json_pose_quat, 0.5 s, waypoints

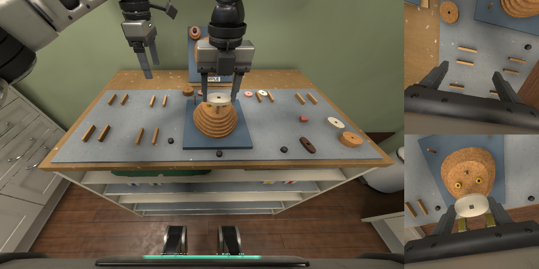R 425 -44 143, 0 0 -100, 2 -100 0, 64. L 560 160 160, 0 0 -100, -100 0 0, 90. Base. Head 0 50. Camera 117 0 351, 64 0 -77, 0 -100 0
{"right": {"position": [0.425, -0.044, 0.143], "rotation": [0.001, -1.000, -0.008, 0.002], "gripper": 0.064}, "left": {"position": [0.560, 0.160, 0.160], "rotation": [0.001, 0.707, -0.707, 0.000], "gripper": 0.090}, "base": [0.000, 0.000, 0.000], "head": [0.001, 0.872]}

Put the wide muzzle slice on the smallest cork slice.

{"right": {"position": [0.424, -0.046, 0.125], "rotation": [0.000, -1.000, -0.010, 0.000], "gripper": 0.055}}
